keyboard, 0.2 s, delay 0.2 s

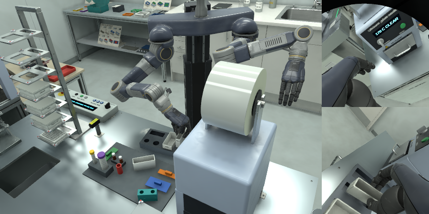R 29 789 917, -2 100 -8, 93 -2 -38, 19, tips 15 30 124, 24 64 125, 6 64 125, -11 43 56, -22 42 51. L 452 593 891, 0 100 0, 48 0 88, 96, tips 15 12 123, 21 -106 124, 4 -106 125, -13 -107 122, -28 -104 102. Base. Camera 898, -5 57 82, 100 8 0

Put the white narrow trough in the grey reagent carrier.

R> d1 f6 x15
